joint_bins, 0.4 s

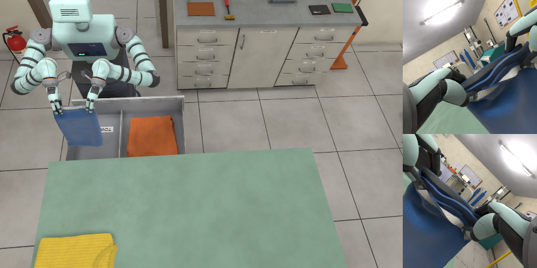R joints 88 34 -29 104 71 -121 93, 608 -50 1134, 42 11 -90, 90 7 43, 7, tips 15 34 103, 19 54 106, 3 53 105. L joints 83 44 -28 109 72 -103 96, 608 76 1135, 41 -34 -85, -90 -1 -43, 4, tips 15 -37 102, 17 -53 105, 3 -53 105. Torso joints 173. Base. Camera 1409 453 2289, -48 10 -87, 9 99 6

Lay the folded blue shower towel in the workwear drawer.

109 129 122 140 115 136 129 0 128 128 128 128 128 128 128 128 128 108 127 123 140 110 139 129 0 128 128 128 128 128 128 128 128 128 128 128 128 128
